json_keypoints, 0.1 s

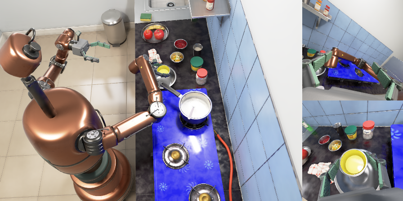R 768 -78 148, 71 -22 -67, -29 -96 0, 95. L 454 80 490, 42 -90 -7, -86 -42 28, 138. Camera -34 -856 1626, 33 39 -86, 68 -73 -7
{"right": {"points": [683.0, -51.7, 228.6, 784.7, -22.7, 147.9, 751.2, -132.5, 147.8]}, "left": {"points": [403.7, 188.9, 498.4, 386.3, 47.0, 512.3, 522.3, 113.8, 467.9]}}

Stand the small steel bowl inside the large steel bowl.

{"right": {"points": [683.3, -51.6, 223.1, 783.7, -26.9, 142.5, 752.9, -128.0, 142.4]}, "left": {"points": [403.6, 188.9, 498.5, 386.2, 47.0, 512.3, 522.3, 113.9, 467.9]}}
